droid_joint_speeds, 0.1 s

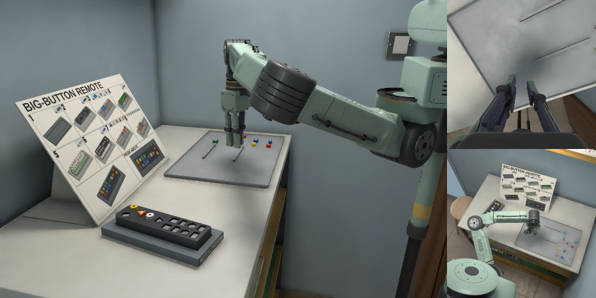R joints -45 111 76 112 -115 -95 -47, 632 -115 94, -1 1 -100, -41 -91 0, 21. Torso joints 597. Camera 444 846 419, 22 -92 -34, -97 -23 0

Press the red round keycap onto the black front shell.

[0.67, -0.18, -0.06, -0.11, 0.09, -0.24, -0.77, 0.82, -0.002]
